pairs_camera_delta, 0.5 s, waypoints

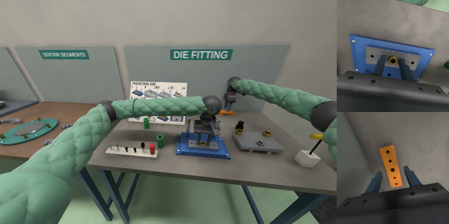R 477 -31 913, 0 87 49, -13 49 -86, 60. L 177 155 570, 0 87 49, -99 -8 14, 37. Base. Camera 476, 0 -87 -49

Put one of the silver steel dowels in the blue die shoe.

R: position x=+0 y=+0 z=+0 | L: position x=-31 y=-32 z=-19 rotation rx=+0.0 ry=+5.9 rz=+3.5 grip=-9 | base forward=+0 left=+0 turn_left=+0.0
